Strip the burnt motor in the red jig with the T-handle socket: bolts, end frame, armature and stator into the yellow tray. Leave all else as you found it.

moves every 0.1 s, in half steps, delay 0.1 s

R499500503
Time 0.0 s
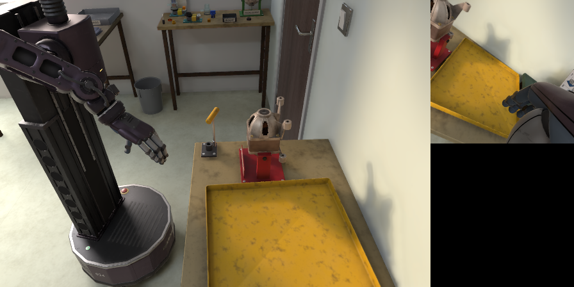C539 R450620391500600500597500475080t513490603i518589604m503590605r489590602l476588586e372538392

R499496503
R501490502e500490500
R501480502e501480497
R501470502e501470497
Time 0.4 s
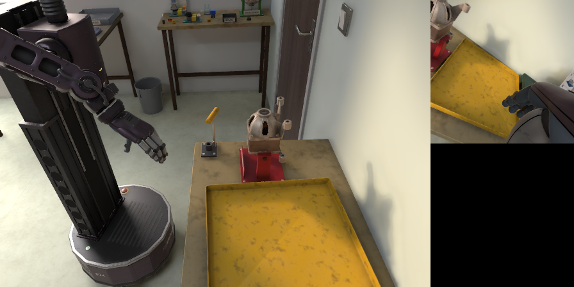C539 R450618391500600500597500475080t513490603i518589604m503590605r489590602l476588586e372536392

R499460503e499462498
R499452503e498456501
R499444503e498450505
R501448502e498452505
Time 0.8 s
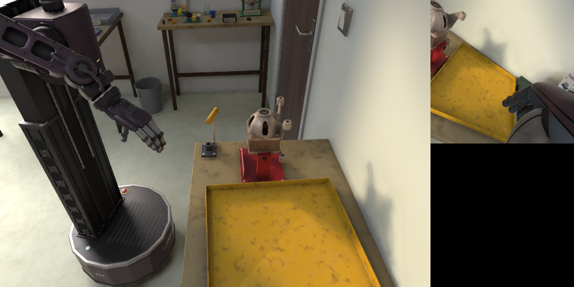C539 R449608391500600500597500475080t513490603i518589604m503590605r489590602l476588586e371526393

R502456504e501458502
R502458504e500460500
R501460502e499462498
R499458503e499460498
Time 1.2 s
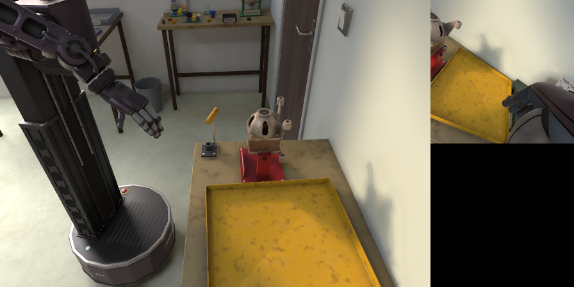C539 R450599391500600500597500475080t513490603i518589604m503590605r489590602l476588586e371517393

R499456503e499458498
R499456503e500456500
R501460502e499460498
R501458502e500460500
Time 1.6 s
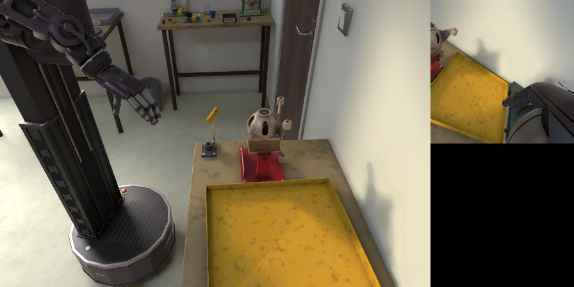C539 R450589391500600500597500475080t513490603i518589604m503590605r489590602l476588586e371508393

R501458502e499460498
R499458503e499460498
R500458504e499460498
R500458504e500460500
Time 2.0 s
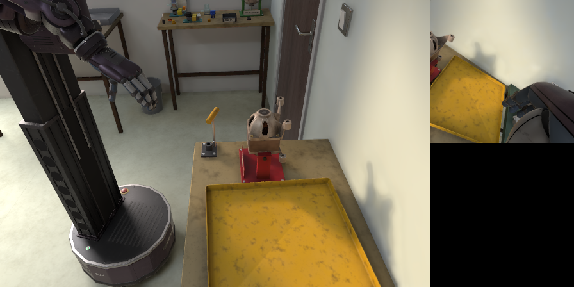C539 R450580391500600500597500475080t513490603i518589604m503590605r489590602l476588586e371499393

R501460502e500460500
R501460502e499462498
R499460503e499460498
R499460503e499460498
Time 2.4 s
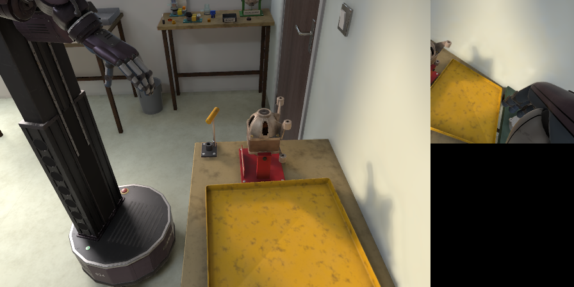C539 R450572391500600500597500475080t513490603i518589604m503590605r489590602l476588586e371490393

R499458503e499460498
R502458504e499460498
R502464504e500464496
R501474502e503472492
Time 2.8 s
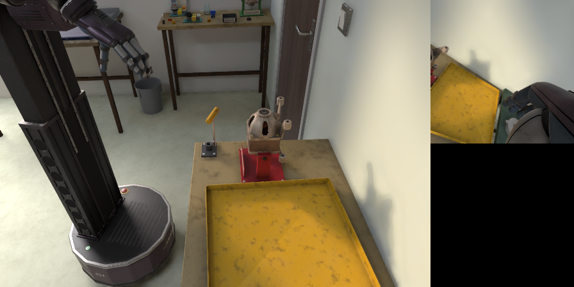C539 R450563391500600500597500475080t513490603i518589604m503590605r489590602l476588586e372482393

R499486503e501484493
hold
hold
hold
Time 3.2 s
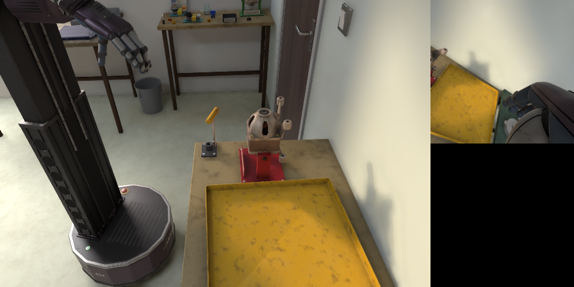C539 R450562391500600500597500475080t513490603i518589604m503590605r489590602l476588586e372480392

hold
B501499501
B504494508
B511485520
B518476534
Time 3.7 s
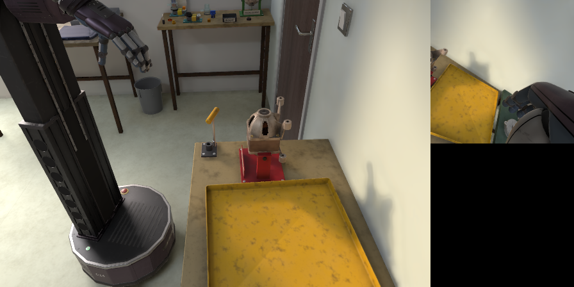C539 R451561392500600500597500477080t513490603i518589604m503590605r489590602l476588586e376480389

B525468546
B530461555
B536455563
B539452568
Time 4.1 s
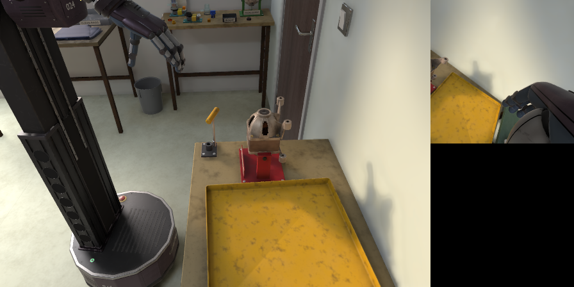C539 R473562388500600500600500491080t513490603i518589604m503590605r489590602l476588586e401480374

B542449574
B543448575
B541450573
B540451571
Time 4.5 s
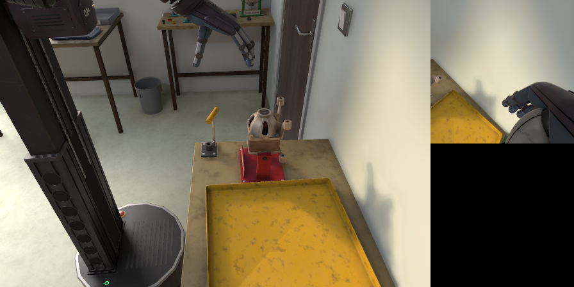C539 R507562389500600500599500512080t513490603i518589604m503590605r489590602l476588586e440480361

B536455565
B532460556
B526467547
B519475536
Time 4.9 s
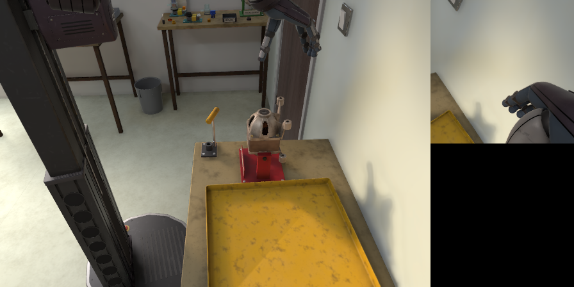C539 R536562397500600500595500531080t513490603i518589604m503590605r489590602l476588586e472479357

B512483524
B506492511
hold
hold
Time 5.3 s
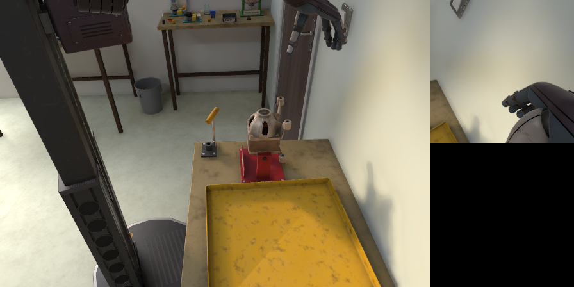C539 R544562401500600500593500537080t513490603i518589604m503590605r489590602l476588586e480479356

hold
hold
hold
R502500500
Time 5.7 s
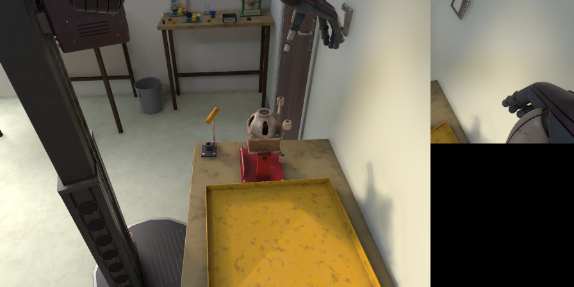C539 R543562401500600500593500536080t513490603i518589604m503590605r489590602l476588586e480480356

hold
hold
hold
E499501
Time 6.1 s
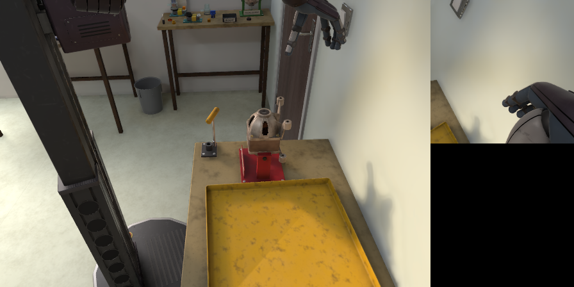C539 R543561401500600500593500536080t513490603i518589604m503590605r489590602l476588586e480479356

E490514
E470542
E448575
E431598
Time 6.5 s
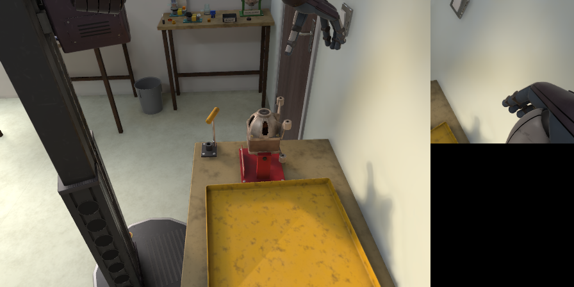C539 R544561401500600500593500536080t513490603i518589604m503590605r489590602l476588586e480480356

E429602
E441583
hold
hold
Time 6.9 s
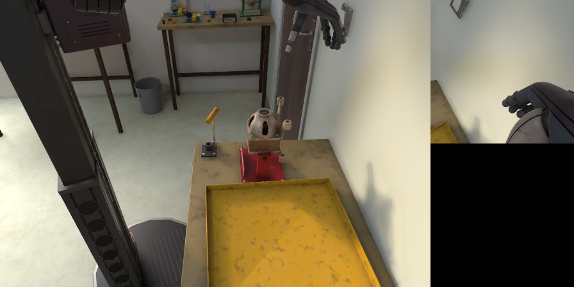C539 R543561401500600500593500536080t513490603i518589604m503590605r489590602l476588586e480479356

hold
hold
hold
hold
hold
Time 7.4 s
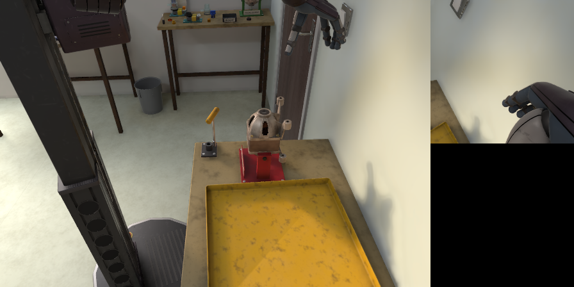C539 R543561401500600500593500536080t513490603i518589604m503590605r489590602l476588586e480479356

hold
R498502498500502500500
R498504488502506502500
R496508478507512503500
R495514468511518504500e486526466
R491522461513524506500e482538454
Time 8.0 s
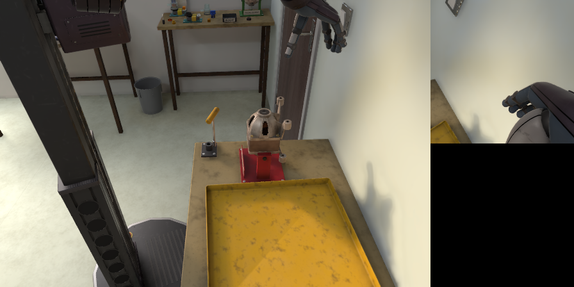C539 R543563397498600504595500530080t513490603i518589604m503590605r489590602l476588586e478482352

R486532456516530509500e481546450
R483542458518532513500e481556448
R478554465521534515500e481568448
R473568474523534518500e481584447
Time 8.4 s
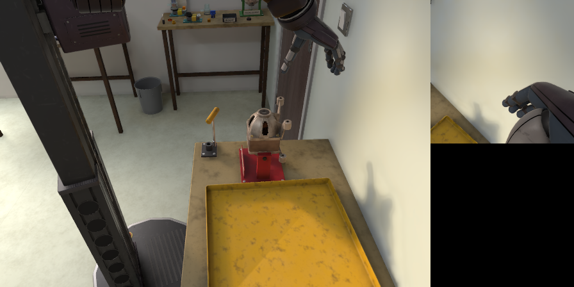C539 R540571388493598518599506509080t513490603i518589604m503590605r489590602l476588586e474494341

R468578491528534522500e488592455
R464590514529532525500e496606462
R460596539529528529500e503616473
R457596568530522531500e516624489
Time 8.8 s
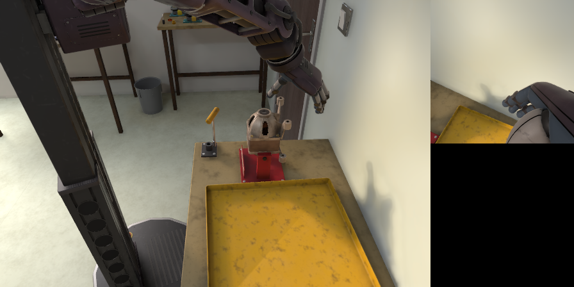C539 R533588389484590540597523488080t513490603i518589604m503590605r489590602l476588586e472517333

R452596598528516534500
R448586625524508534500e543622527
R442576646522500535500e555618547
R440556658515492530500e564602564
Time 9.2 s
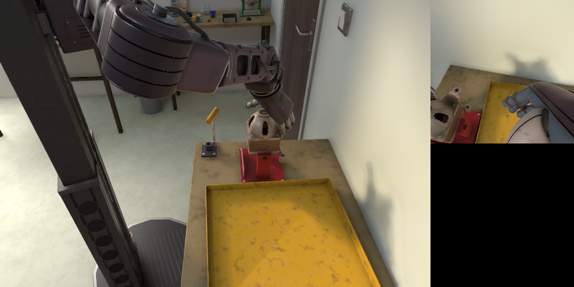C539 R522607411468573560586549486080t513490603i518589604m503590605r489590602l476588586e481543338

R429546666509486527500e573590585
R425528663504480522500e578570600
R419516656498476514500e581548614
R418508638491472508500e580524624
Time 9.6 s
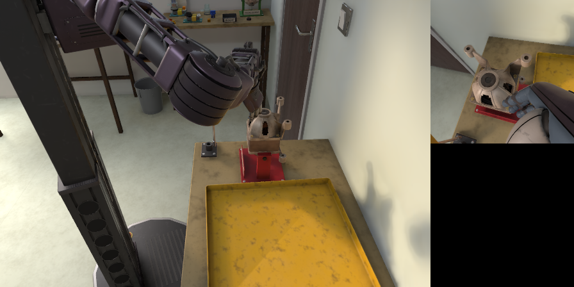C539 R506615446448562558576565499080t513490603i518589604m503590605r489590602l476588586e498559359

R419502619486470498500e576504633
R427502596480470489500e566486635
R436502576478470479500e556468636
R451502555477472473500e545450632
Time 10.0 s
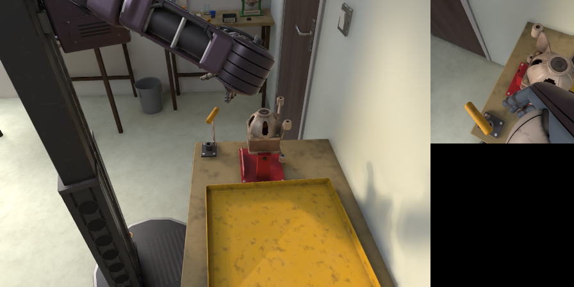C539 R490616469440570538578563508080t513490603i518589604m503590605r489590602l476588586e512557388

R464502539478474467500e532442626
R482502525479478463500e518436619
R498500514481482461500e507434608
R512498508483484458500e499434598
